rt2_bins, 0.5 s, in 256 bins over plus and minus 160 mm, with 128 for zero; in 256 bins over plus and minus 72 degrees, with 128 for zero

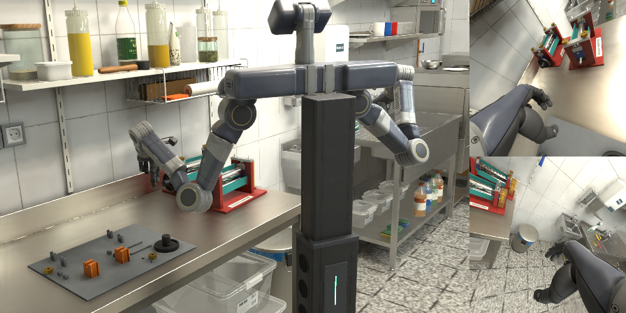R 282 -461 362, 0 0 -100, 100 1 0, 70, tips 15 4 124, 24 89 126, 6 89 125, -10 41 65, -22 39 59. L 393 427 213, 0 -1 -100, -96 30 0, 38, tips 15 -20 124, 24 -73 125, 6 -73 125, -10 -41 66, -21 -40 59. Base. Camera -1357 740 768, 91 -33 -26, -35 -94 -3

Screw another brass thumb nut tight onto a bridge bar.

0 128 128 128 128 128 128 68 128 128 128 128 128 128 128 128 128 128 128 128 128 128 128 89 215 112 128 128 190 153 128 128 128 128 128 128 128 128 128 128 128 128 128 128 128 128 128 128
